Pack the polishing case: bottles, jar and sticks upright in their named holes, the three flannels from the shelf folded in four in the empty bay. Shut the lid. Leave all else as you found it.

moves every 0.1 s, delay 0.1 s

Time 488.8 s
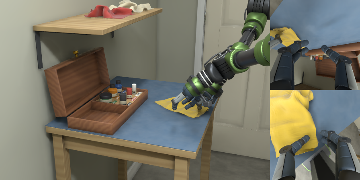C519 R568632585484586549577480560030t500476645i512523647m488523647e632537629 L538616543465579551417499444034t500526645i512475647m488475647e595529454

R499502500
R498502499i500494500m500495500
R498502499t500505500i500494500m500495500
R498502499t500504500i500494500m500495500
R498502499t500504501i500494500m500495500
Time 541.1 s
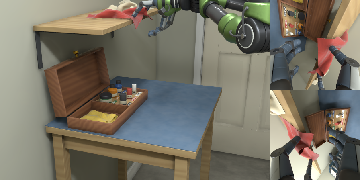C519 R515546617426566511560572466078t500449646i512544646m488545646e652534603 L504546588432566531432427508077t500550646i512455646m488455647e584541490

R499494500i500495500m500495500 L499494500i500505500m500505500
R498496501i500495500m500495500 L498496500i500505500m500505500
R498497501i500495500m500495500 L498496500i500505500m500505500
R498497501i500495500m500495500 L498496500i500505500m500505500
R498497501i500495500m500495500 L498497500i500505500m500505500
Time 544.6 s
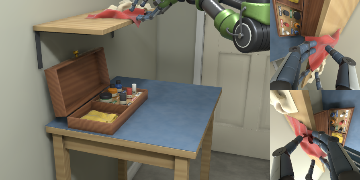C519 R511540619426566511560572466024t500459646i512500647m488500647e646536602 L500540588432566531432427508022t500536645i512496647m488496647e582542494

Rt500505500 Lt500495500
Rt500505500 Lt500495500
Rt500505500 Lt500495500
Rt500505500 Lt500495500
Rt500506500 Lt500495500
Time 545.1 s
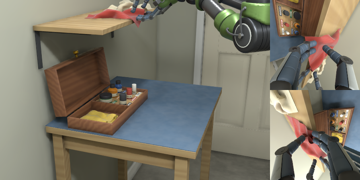C519 R511540619426566511560572466017t500466646i512500647m488500647e646536602 L500540588432566531432427508015t500528646i512496647m488496647e582542494

Rt500506500 Lt500495500
Rt500506500 Lt500495500
Rt500506500 Lt500495500
Rt500506500 Lt500495500
Rt500506500 Lt500495500
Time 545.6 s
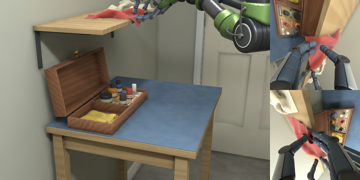C519 R511540619426566511560572466008t500475646i512500647m488500647e646536602 L500540588432566531432427508007t500520646i512496647m488496647e582542494

Rt500506500 Lt500495500
Rt500506500 Lt500495500
Rt500506500 Lt500495500
Rt500506500 Lt500495500
Rt500506500 Li500491500m500490500
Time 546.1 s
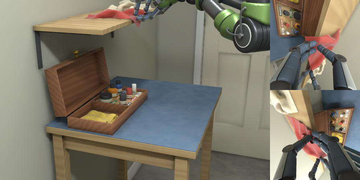C519 R511540619426566511560572466000t500484646i512500647m488500647e646536602 L500540588432566531432427508000t500513646i512496647m488496647e582542494

Rt500506500 Li500491499m500491499
Rt500506500 Li500486502m500486502
Rt500506500 Li500481504m500481504
Rt500507499 Li500480504m500480504
Rt500507499 Li500482502m500482502
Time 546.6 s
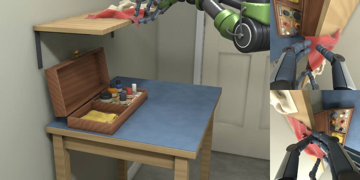C519 R511540619426566511560572466000t500491647i512501647m488501647e646536602 L500540588432566531432427508019t500511645i512475650m488474650e582542494

Rt500508499 Li500484500m500484500
Rt500513493i500490495m500490495 Li500485499m500485499
Rt500522486i500482490m500482490 Li500486498m500485498
Rt500528481i500477486m500476486 Li500486498m500485498
Rt500526483m500478487 Li500486497m500487497
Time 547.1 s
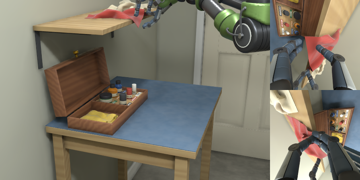C519 R511540619426566511560572466000t500498644i512499646m488499646e646536602 L500540588432566531432427508042t500511645i512452649m488452649e582542494

Lm500491498
hold
Rt500522485
hold
Rt500490502i500509500m500509500
hold
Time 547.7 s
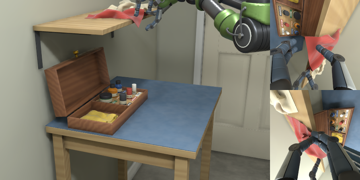C519 R511540619426566511560572466000t500498643i512500645m488499646e646536602 L500540588432566531432427508051t500511645i512442647m488443647e582542494

Ri500515504m500514504
Ri500518505m500517505
Ri500518504m500517504
Ri500516502m500515502
Ri500515501m500515501
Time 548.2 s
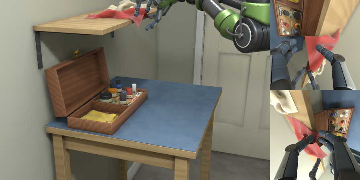C519 R511540619426566511560572466015t500489645i512523650m488521650e646536602 L500540588432566531432427508051t500511645i512442647m488443647e582542494

Ri500515500m500515500
Ri500515499m500514499
Ri500515499m500514499
Ri500515498m500515498
Ri500515498m500515498
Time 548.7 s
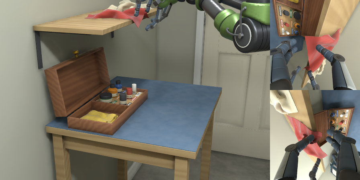C519 R511540619426566511560572466037t500489645i512545649m488543650e646536602 L500540588432566531432427508051t500511645i512442647m488443647e582542494

Ri500512497m500515497
Ri500508498
hold
R499499500 L499499500
R497499500 L497499501
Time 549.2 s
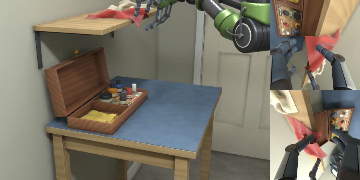C519 R511540620426566511560572466050t500489645i512557647m488557647e646536602 L499540588432566531432427508051t500511645i512442647m488443647e582542494

R494500500 L495499503
R492500500 L494500504
R493502500 L495503504
R496504499 L497505502
R499506499 L499506501
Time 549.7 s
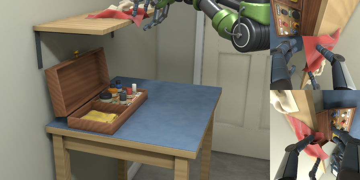C519 R508540620426566511560572466051t500489645i512557647m488557647e643537602 L497540590432566531432427508051t500511645i512442647m488443647e582542496

R501505498 L501505500
hold
R502502499
R501501499 L501501499
hold
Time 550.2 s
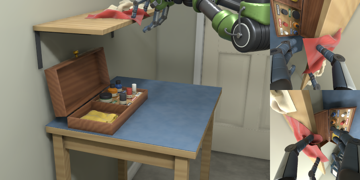C519 R508542619426566512560573466052t500488646i512557647m488557647e644537602 L497542590432566532432427507053t500512646i512442647m488443647e582542496

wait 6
L500501499501500503500
L500502499502500507500
L500502499503500510500
L501502499504500510500
L501502499503500507500
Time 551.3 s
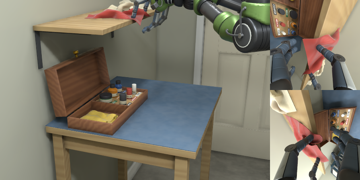C519 R508542619426566511560573466052t500488646i512557647m488557647e644537602 L497542590427560533439421506052t500512646i512442647m488443647e583542493

hold
hold
hold
hold
Li500517501m500517501
Li500521501m500521501
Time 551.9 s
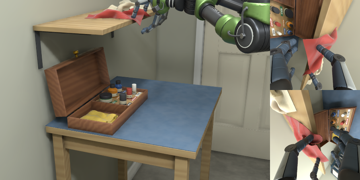C519 R508542619426566512560573466052t500488646i512557647m488557647e644537602 L497542590424555534442418504052t500512646i512443647m488443647e583542492

Li500520500m500521500
Li500518500m500518500
Li500516499m500516499
Li500515499m500514499
hold
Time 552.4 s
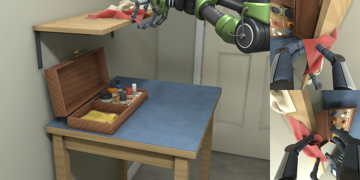C519 R508542619426566512560573466052t500488646i512557647m488557647e644537602 L497542590424555534442418504022t500512646i512473647m488473647e583542492

hold
hold
hold
Ri500482501m500482501
Ri500479501m500479501
Ri500480500m500480500
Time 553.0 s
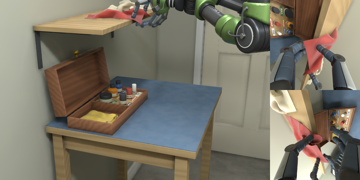C519 R508542619426566512560573466044t500488646i512549647m488549647e644537602 L497542590424555534442418504016t500512646i512480647m488480647e583542492

Ri500483500m500483500
Ri500484500m500484500
Ri500485499m500485499
hold
hold
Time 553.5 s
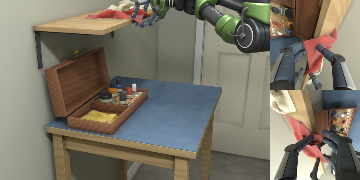C519 R508542619426566512560573466018t500488646i512523647m488523647e644537602 L497542590424555534442418504016t500512646i512480647m488480647e583542492

hold
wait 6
R501497499 L501497500
R501494499 L501494499
R503493498 L504493499
R505494497 L507493497
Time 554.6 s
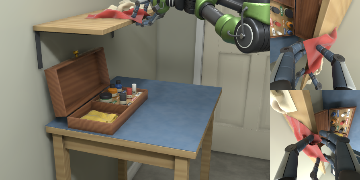C519 R508540619426566511560572466014t500489645i512520647m488520646e644537602 L497541590424556534442419504015t500511646i512480647m488480647e583542492

R506497497 L509496497m500501500
R506498497 L508497497
hold
R502499498
L501500499
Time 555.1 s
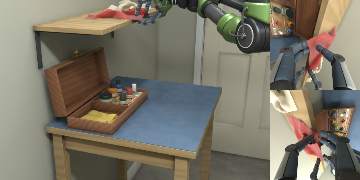C519 R510540618426566511560572466014t500489645i512520647m488520646e645537602 L500540589424556534442419504014t500511646i512480647m488481647e583541491

hold
hold
Rt500505500i500495500m500495500 Lt500495500i500505500m500505500
hold
Rt500505500i500495500m500495500 Lt500495500i500505500m500505500
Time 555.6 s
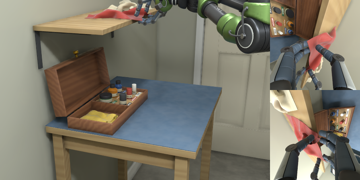C519 R510540618426566511560572466007t500492645i512517647m488517647e645537602 L500540589424556534442419504008t500508646i512483647m488484647e583541491

Rt500505500i500495500m500495500 Lt500495500i500505500m500505500
Rt500505500i500495500m500495500 Lt500495500i500505500m500505500
Ri500495500m500495500 Lt500496500i500505500m500505500
Ri500495500m500495500 Li500505500m500506500
Ri500495500m500495500 Li500506500m500506500
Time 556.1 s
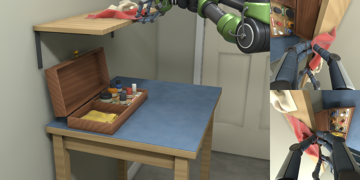C519 R510540618426566511560572466000t500497646i512510647m488511647e645537602 L500540589424556534442419504000t500503646i512489647m488490648e583541491

Ri500494500m500494500 Li500506499m500507499
Ri500494499m500494499 Li500507499m500508499
Ri500493499m500493499 Li500508499m500508499
Ri500492499m500492499 Lm500508499
Li500509498m500505498
Rt500511495i500491496m500491496 Lt500487494i500510496m500511495
Rt500522488i500484491m500483491 Lt500477487i500517491m500519490
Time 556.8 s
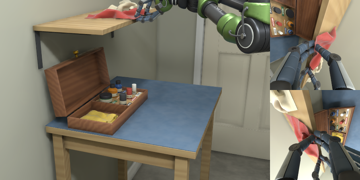C519 R510540618426566511560572466000t500494647i512505648m488506648e645537602 L500540589424556534442419504000t500506648i512493649m488494649e583541491

Rt500531480i500477486m500476486 Lt500469479i500524486m500526485
Rt500530480i500476486 Lt500469479i500525485
Ri500477487 Li500524486
Lt500471481
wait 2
R506499500500500498500 L503499497499500497500
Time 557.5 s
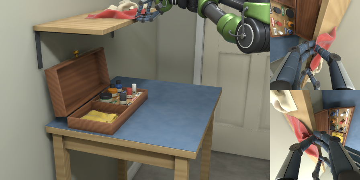C519 R510540618426566511560572466000t500498645i512503647m488504647e645537602 L500540589424556534442419504000t500503646i512493647m488497647e583541491

R512499500499500496500 L505498495498500495500
R518501499498501493500 L508498492497500491500
R521504498498501491500 L511498490496500489500
R522506497498501490500 L513499488496500488500
R521508497497501490500 L514501487495500487500
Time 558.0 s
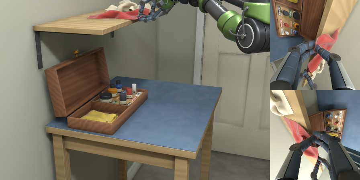C519 R517541618433574511566565464000t500498645i512503647m488504647e648536602 L503540586432566532432427507000t500503646i512494647m488497647e584541490

R519511496497501489500 L515505485495500487500
R518514495497501489500 L516509483495499487500
R517515494497500489500 L518514481495498487500
R517516493497500490500 L520517480495498487500
R517516493497500490500 L522520479494498487500
